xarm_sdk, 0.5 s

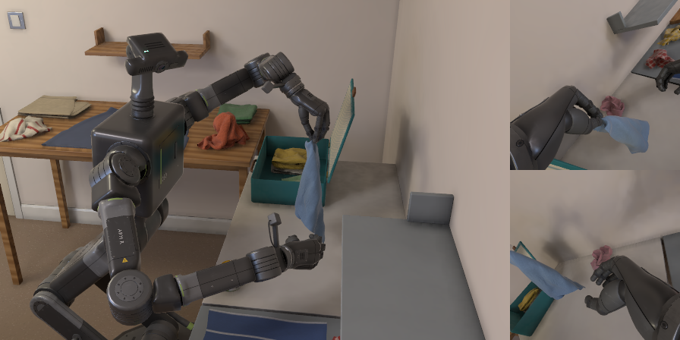R 498 -116 152, -20 93 -31, 98 19 -6, 30, tips 15 24 124, 21 69 125, 4 69 125, -13 70 122, -27 71 109. L 494 103 351, 12 -3 -99, -95 30 -12, 0, tips 15 -41 125, 22 -50 126, 8 -50 126, -13 -47 121, -28 -49 109. Base. Camera 644 -1337 951, -20 88 -44, 98 22 0
right.set_servo_cartesian([498.4, -115.5, 152.2, -169.7, -71.4, 91.1])
right.set_gripper_position(266)
right.move_thumb(14.9, 24.4, 124.4)
right.move_index(20.9, 69.5, 125.1)
right.move_middle(4.0, 69.5, 125.3)
right.move_ring(-12.9, 70.0, 121.5)
right.move_little(-27.4, 71.3, 108.9)
left.set_servo_cartesian([493.9, 102.7, 351.2, -172.9, 0.5, -107.5])
left.set_gripper_position(0)
left.move_thumb(15.0, -40.7, 125.1)
left.move_index(21.8, -50.2, 125.6)
left.move_middle(8.1, -50.2, 125.9)
left.move_ring(-12.7, -46.9, 121.2)
left.move_little(-27.9, -48.8, 109.5)
base.move(0.0, 0.0, 0.0)

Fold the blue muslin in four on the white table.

right.set_servo_cartesian([511.2, -97.3, 152.5, -162.5, -72.5, 91.4])
right.set_gripper_position(268)
right.move_thumb(14.7, 25.1, 124.4)
right.move_index(20.9, 69.5, 125.0)
right.move_middle(4.0, 69.5, 125.2)
right.move_ring(-12.9, 70.1, 121.5)
right.move_little(-27.3, 71.3, 108.8)
left.set_servo_cartesian([476.9, 98.5, 353.7, -174.3, 0.0, -127.2])
left.move_thumb(20.5, -82.6, 100.7)
left.move_index(18.1, -26.2, 113.5)
left.move_middle(4.7, -38.1, 119.3)
left.move_ring(-12.7, -46.7, 121.1)
left.move_little(-27.8, -48.8, 109.5)
base.move(0.0, -0.1, 0.0)
